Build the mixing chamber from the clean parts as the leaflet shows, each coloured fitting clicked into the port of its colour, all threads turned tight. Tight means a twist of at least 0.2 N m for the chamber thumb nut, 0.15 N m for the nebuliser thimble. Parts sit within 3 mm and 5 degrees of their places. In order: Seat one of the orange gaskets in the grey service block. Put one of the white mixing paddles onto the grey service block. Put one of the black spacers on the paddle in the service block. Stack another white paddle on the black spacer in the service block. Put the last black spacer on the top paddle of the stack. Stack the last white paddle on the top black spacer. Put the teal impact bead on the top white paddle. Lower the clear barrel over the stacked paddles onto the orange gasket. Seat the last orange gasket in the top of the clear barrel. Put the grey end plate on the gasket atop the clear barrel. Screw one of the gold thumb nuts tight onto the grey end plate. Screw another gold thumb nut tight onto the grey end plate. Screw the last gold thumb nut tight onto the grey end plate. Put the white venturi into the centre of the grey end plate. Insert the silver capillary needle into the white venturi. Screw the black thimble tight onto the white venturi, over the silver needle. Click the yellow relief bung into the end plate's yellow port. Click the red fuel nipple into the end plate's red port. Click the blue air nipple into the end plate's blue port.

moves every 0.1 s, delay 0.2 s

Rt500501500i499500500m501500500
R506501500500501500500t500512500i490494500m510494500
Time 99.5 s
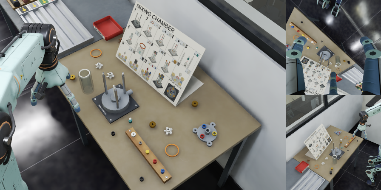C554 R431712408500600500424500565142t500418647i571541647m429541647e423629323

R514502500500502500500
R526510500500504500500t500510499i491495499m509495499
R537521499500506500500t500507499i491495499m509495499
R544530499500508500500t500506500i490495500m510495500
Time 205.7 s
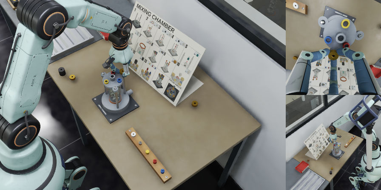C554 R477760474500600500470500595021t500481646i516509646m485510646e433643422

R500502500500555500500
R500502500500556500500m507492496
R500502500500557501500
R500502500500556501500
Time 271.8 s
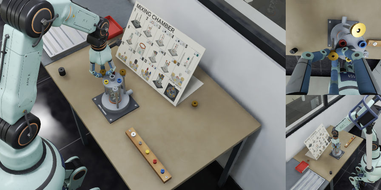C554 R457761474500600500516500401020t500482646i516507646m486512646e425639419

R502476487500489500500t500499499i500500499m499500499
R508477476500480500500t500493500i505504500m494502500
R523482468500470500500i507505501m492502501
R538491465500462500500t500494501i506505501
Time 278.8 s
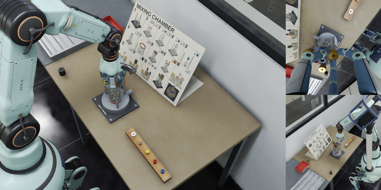C554 R470756455501600500415500447022t500482646i517509646m483509646e423635409

R500507500
R500506500
R500504500
hold
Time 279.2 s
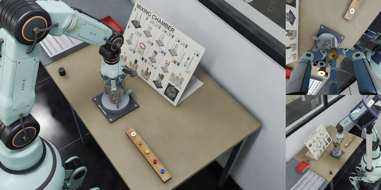C554 R470759455500600500415500448022t500482646i517509646m483509646e425636411

hold
R500501500500523500500
R500501500500546500500
R500501500500555500500
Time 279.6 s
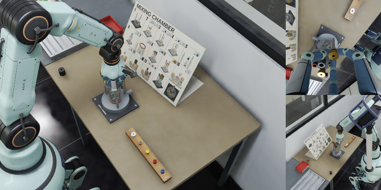C554 R470760455500600500413500451022t500482646i517509646m484509646e426637411

R500501501500555500500
R500501501500556500500
R500501501500556500500
R500501501500555501500
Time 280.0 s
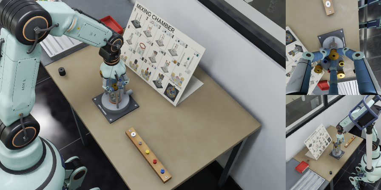C554 R471760455501600500405500530022t500482646i517509646m484510646e426637411

R500501501500556501500m507493496
R500501501500557500500
R500501501500556500500
R500501501500556500500
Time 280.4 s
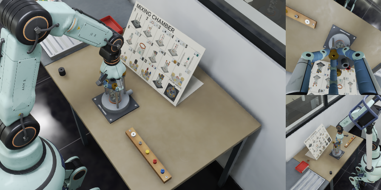C554 R470760455500600500458500591022t500481647i517508646m484509646e426637411

R500501501500556500500
R500501501500556500500
R500501501500556500500
R500501501500556500500
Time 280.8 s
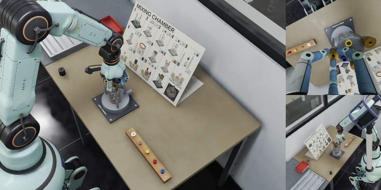C554 R470760455500600500540500592022t500481647i517508646m484509646e426637411

R501501501500556500500
R501501500500556500500
R500501500500556500500
R500501500500555500500
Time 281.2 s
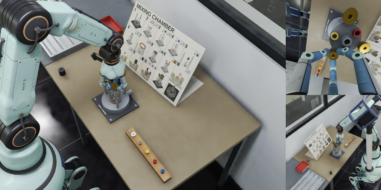C554 R470760455500600500595500531022t500481647i516508646m483509646e426637411

R500500500500555500500
R500500500500557500500
R500501500500556500500
R500501500500555500500
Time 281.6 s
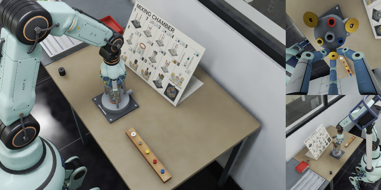C554 R470760455500600500587500451022t500481647i516508646m483509646e426637411

R500500500500555500500
R500500500499555500500
R500501500499555500500t500510495
R500501500500555500500
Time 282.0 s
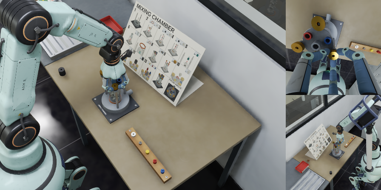C554 R470760455500600501521501402022t500481647i516509646m483509646e426637411

R500500500500551500500t500507497i493496496m506495497
R499501500499530500500t500502499i497498499m502498499
R499501500499502500500t500499500i501500500m499500500
R499501500500475500500t500497500i502501500m497501500
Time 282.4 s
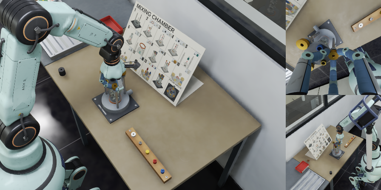C554 R470760455500600500448500414022t500481646i517509646m483509646e426637411

R500501500501454500500t500497500i502502500m497502500
R500501500500445500500
R500500500500445500500t500498500m499501500
R500500501500446500500
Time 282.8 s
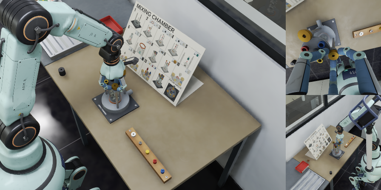C554 R470761455500600500491500400028t500478646i519510646m481511646e426637411

R500500500500445500500i501501500
R500500500500444500500
R500499500501445500500
R500500500501444500500
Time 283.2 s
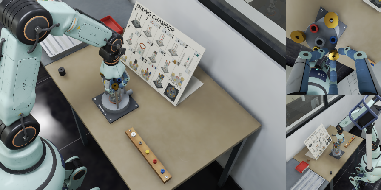C554 R470761455500600500567500426030t500477646i520511646m480511646e426637411

R500500500500444500500
R500500500500445500500
R501500500500446500500
R501500500500445500500
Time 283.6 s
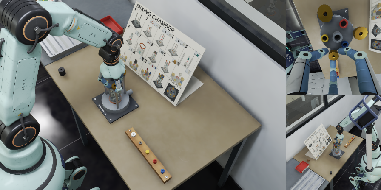C554 R470760455500600500600500501031t500477646i520512646m480511646e426637411

R500500500500445500500
R500500500500445500500
R499500500500445500500m500501501
R499501500500446500500
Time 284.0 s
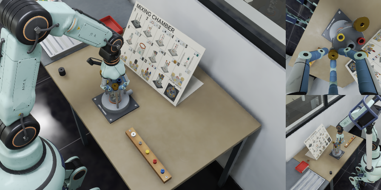C554 R470760455500600501566499575030t500477646i519512646m480511646e426637411

R500500500500445500500
R500500500500445500500
R500500500500446500500
R500500500500444500500
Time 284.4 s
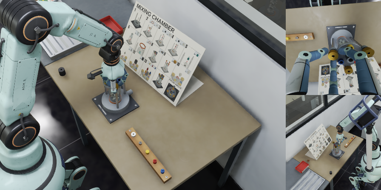C554 R470760455500600501489499599031t500477646i520512646m480512647e426637411

R500500500500445499500
R500500500500446499500
R500500500500446500500
R500500500500445500500
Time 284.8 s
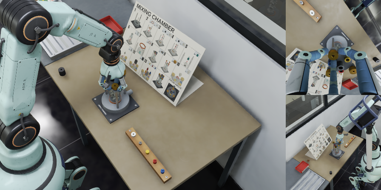C554 R470761455500600500418500558031t500477646i520512646m480512647e426637411

R500501500500445500500
R500500501500445500500m499501500
R500500500500448500500t500505500i497498500m505497499
R500500500500472500500
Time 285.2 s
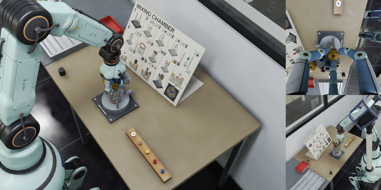C554 R470761455500600500402500478030t500477646i520512646m480512647e426637411

R500500500500494500500i496498500m504497500
R500500500500502500500t500501500i500500501m500499500
Rt500503499i496498498m504497498
Rt500506497i492495496m508495496
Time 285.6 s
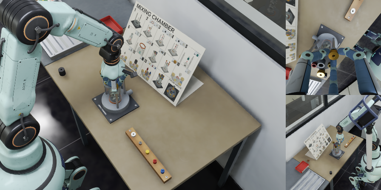C554 R470760455500600500416500446024t500480647i518510647m483510647e426637411

Rt500509496i489494494m511494494
R500500500500504500500
R500500500500524500500
R500499500500544500500
R500499500500554500500
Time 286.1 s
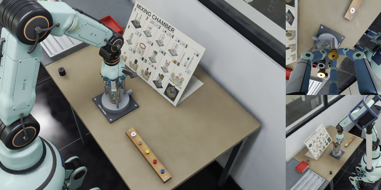C554 R470761455500600500414500449022t500482646i517510646m485509646e426637411

R500500500500556500500m509494496
R500499500500555500500
R499499500499554500500
R499500500499555500500
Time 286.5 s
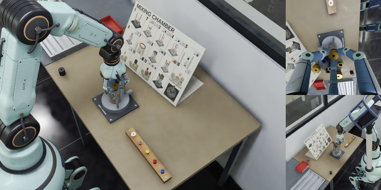C554 R470761455500600500402500521022t500481646i517510646m485510646e426637411

R499500500500556500500
R499499499500556500500
R499499500500556500500
R499500500500555500500
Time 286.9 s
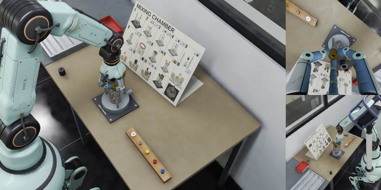C554 R470761455500600500449500586022t500481646i517509646m485509646e426637411

R499499500500555500500
R499499500500555500500
R499500500500556500500
R499499500500555500500
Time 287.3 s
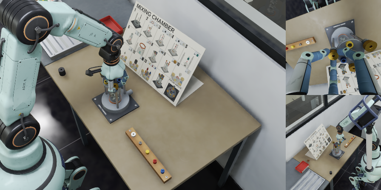C554 R470761455501600500530500595022t500481646i517510646m484509646e426637411

R500499501500556500500
R500500501500556500500i491495496m510493495
R500499501501554500500
R500499501501555500500
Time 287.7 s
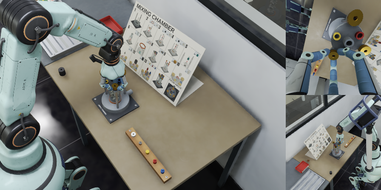C554 R470761455500600500591500540022t500482646i517510646m484509646e426637411

R500499501500556500500
R500499501500555500500
R500499501500556500500
R500499501500556500500
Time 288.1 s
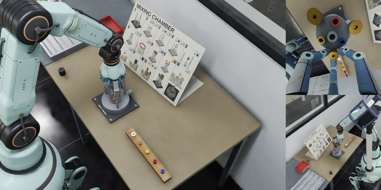C554 R470761455500600500592500460022t500482646i517510646m484509646e426637411

R500499501500555500500
R500499500500556500500
R500499500500556499500
R500499500500556499500
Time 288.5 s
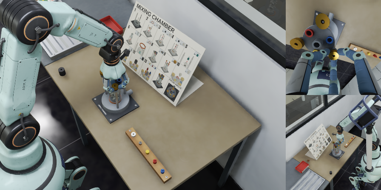C554 R470761455500600500532500405022t500482646i517510646m485510646e426637411

R500499500500551500500t500505498i493496497m507495496
R501500500500528500500t500502499i497499499m502498499
R500500500500502500500t500499500i501501500m499501500
R500500500500475500500t500497500i503502500m497502500
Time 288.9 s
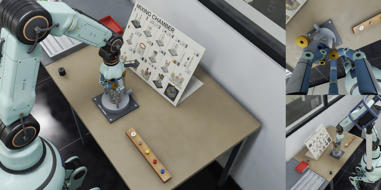C554 R470761455500600500452500412022t500481646i518510646m485509646e426637411

R500500500500455500500
R500500500500446500500
R500500500500445500500t500499500i500499500m498501500
R500500500500444500500t500499500i499500500
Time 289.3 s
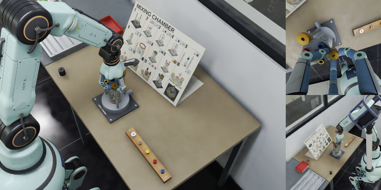C554 R470761455500600500480500402028t500479646i520511646m482511647e426637411

R500500500500445500500t500499500i500500501
R500500500500445500500t500499500
R500500500500445500500
R500500500500445500500
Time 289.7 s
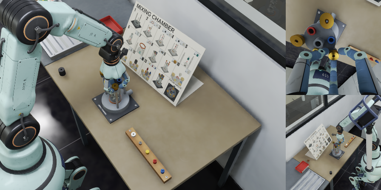C554 R470761455500600500559500419030t500478646i520512646m480512647e426637411

R500500500500444500500
R500500500500444500500
R500500500500444500500
R500500500500444500500
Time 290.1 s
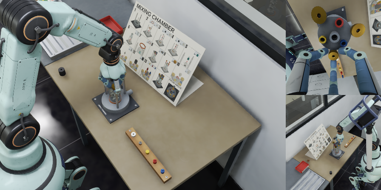C554 R470761455500600500599500490031t500477646i520512647m480512647e426637411

R500500500500444501500
R500500500500445500500
R499501500500445500500i503499500
R499501500500444500500i503500500
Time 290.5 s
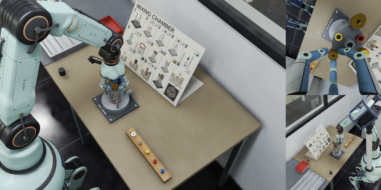C554 R470760455500600500574500567029t500477646i517513647m480512647e426637411

R501500500500445500500
R501500500500444500500
R500500500500445500500
R499500500500445500500
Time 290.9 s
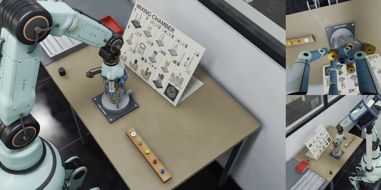C554 R470761455500600500499500600031t500477646i520512647m480512647e426637411

R500500500500446500500
R500500500500445500500
R500500500500445500500
R500500500500446500500
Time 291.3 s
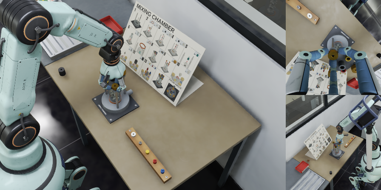C554 R470761455500600500425500566031t500477646i521512647m480512647e426637411

R499501500500445500500m499503501
R499501500500445500500m498502501
R500500500500450500500t500505500i496498500m504498500
R500500500501471500500
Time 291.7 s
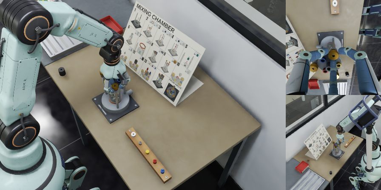C554 R470761455500600500401500488030t500477646i521512647m480511646e426637411

R500500500501493500500i496498500m505497500
R500500500500502500500t500499500m504497500
R500500500t500503499i497498499m503498499
Rt500506497i493496496m507496496
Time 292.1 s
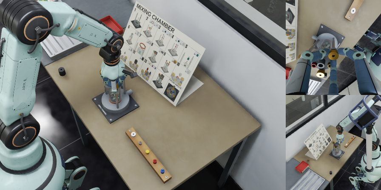C554 R470761455500600500416500446024t500480647i518510647m483510647e426637411

Rt500510496i489494494m510494494
R500500500500504500500i489494494m510494494
R500499500500523499500
R500499500500544499500i489495495
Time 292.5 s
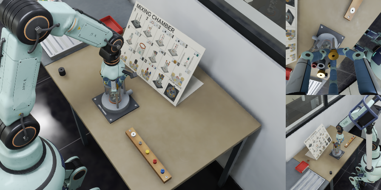C554 R470761455500600500415500447022t500481646i517509646m484509646e426637411

R500499500500553500500
R500499500500556500500
R500499500500556500500
R500500500500555500500
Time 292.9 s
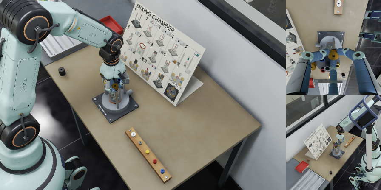C554 R470761455500600500400500499022t500481646i517509646m484509646e426637411

R500500500500556501500
R499499500500555501500
R499499500499556500500
R499499500499556500500
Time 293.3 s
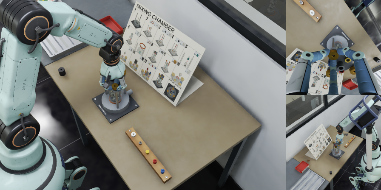C554 R470761455500600501433500574022t500481646i517509646m484509646e426637411

R499499500500556500500
R499499500500556500500
R499499500500556500500
R499499500500554500500
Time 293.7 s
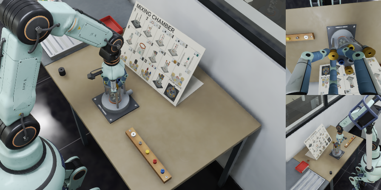C554 R470761455500600500510500600022t500481646i517509646m484509646e426637411

R500499500500555500500
R500500501500555500500
R500500501500555500500
R500499501500556500500
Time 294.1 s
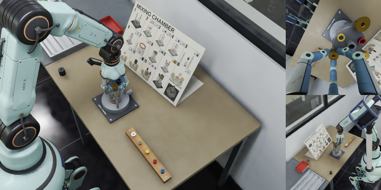C554 R470761455500600500581500559021t500482646i517509646m484510646e426637411

R500499501500556500500
R500499501500555500500
R500499500500555500500
R500499500500555500500
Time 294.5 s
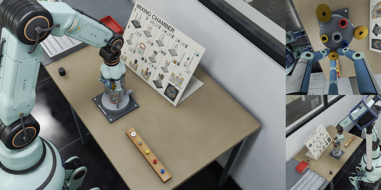C554 R470761455500600500598500479022t500482646i517509646m484509646e426637411

R500499500500554500500
R500499500499555500500
R500499500499555500500
R500499500500555499500
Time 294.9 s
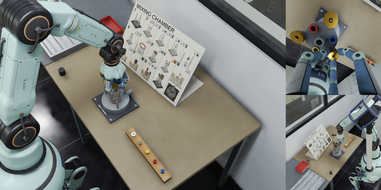C554 R470761455500600501550501414022t500482646i517509646m484509646e426637411

R500499500500556499500
R500499500500550500500t500506498i492497497m508495496
R500499500500529500500t500502499i497499499m503498499
R500500500500503500500t500499500i501500500m499501500
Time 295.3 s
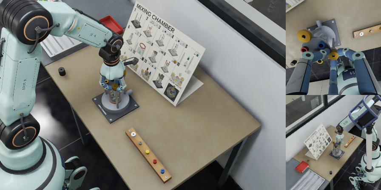C554 R470761455500600500470500405022t500482646i517509646m484509646e426637411

R500500500500475500500t500497500i503501500m497502500
R500500500500455500500t500497500
R500500500500446500500i502501500
R500500500500445500500i500501500
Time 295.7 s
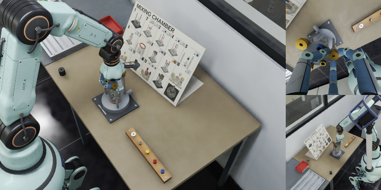C554 R470761455500600500461500408025t500480647i518510647m482510647e426637411

R500500500500445500500t500499500i500501500m499500500
R500500500500445500500t500499500
R500500500500444500500t500499500
R500500500500444500500i501500500
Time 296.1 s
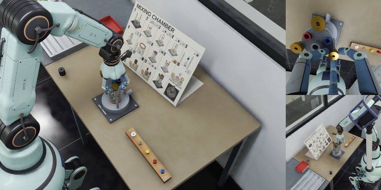C554 R470761455500600500541500409029t500478647i520511647m481511646e426637411

R500500500500444500500
R500500500500446500500
R500500500500445500500
R500500500500444500500
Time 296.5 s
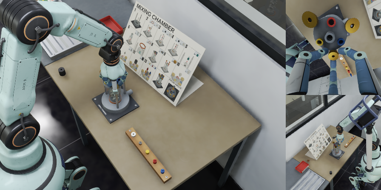C554 R470761455500600500595500470030t500477647i520511647m480511646e426637411

R500500500500444500500
R500500500500445500500
R500500500500446500500
R499501500499446500500
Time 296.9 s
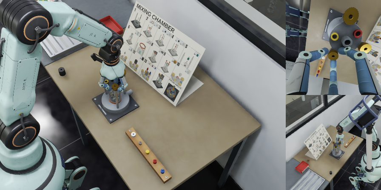C554 R470761455501600500586499551030t500477647i520512646m480511646e426637411

R499501500499444500500i504500501
R500500500500444500500i501500500
R500500500500445500500
R500500500500445500500
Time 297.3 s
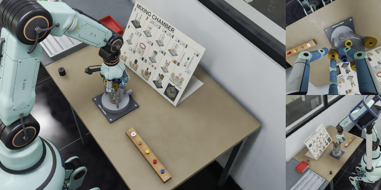C554 R470761455500600500520500598030t500477647i520511646m480511646e426637411

R500500500500445500500
R500500500500444500500
R500500500500444500500
R500500500500445500500
